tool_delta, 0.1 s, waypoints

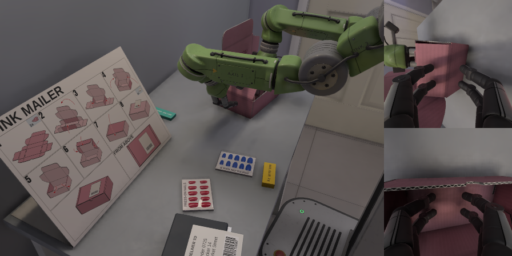R 236 589 996, -14 98 -16, -60 -21 -77, 50, tips 19 -31 146, 18 35 147, -18 33 147, -18 -32 146. L 133 530 893, 49 68 54, -38 73 -57, 49, tips 19 30 147, 18 -35 147, -18 -33 147, -18 30 147. Base. Camera 612, 0 60 80, 100 0 0

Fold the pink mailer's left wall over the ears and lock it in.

R504499510496501500501t499496501i500498500m500500500r500496501 L497494509503501501495t500500500i500505500m500498500r500500500 B500500500
